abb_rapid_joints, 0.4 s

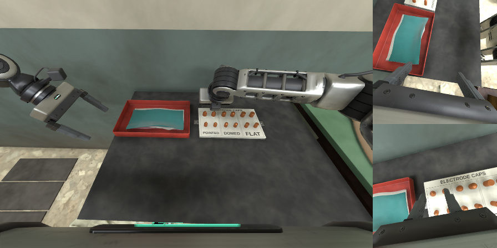R joints 79 34 -92 108 49 -79 80, 505 -101 92, 51 0 -86, -1 -100 0, 45. L joints 91 83 -97 107 122 -73 -76, 369 296 145, -3 -57 -82, -100 6 0, 109. Torso joints 393. Base. Head 0 52. Camera 115 0 459, 61 0 -79, 0 -100 0
T_ROB_R: MoveAbsJ [79.3,33.9,-91.7,107.9,49.0,-78.5,79.7], vmax, fine, tool0;
T_ROB_R: g_MoveTo 45.0;
T_ROB_L: MoveAbsJ [90.7,82.8,-96.5,107.3,122.1,-73.4,-75.7], vmax, fine, tool0;
T_ROB_L: g_MoveTo 108.9;
Set_torso [393.1];
Set_base [0.0,0.0,0.0];
Set_head [-0.1,52.1];

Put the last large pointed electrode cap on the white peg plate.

T_ROB_R: MoveAbsJ [80.0,51.3,-90.2,123.6,52.3,-77.3,73.2], vmax, fine, tool0;
T_ROB_R: g_MoveTo 60.0;
T_ROB_L: MoveAbsJ [90.7,82.9,-96.5,107.4,122.1,-73.4,-75.7], vmax, fine, tool0;
Set_head [-0.1,52.0];
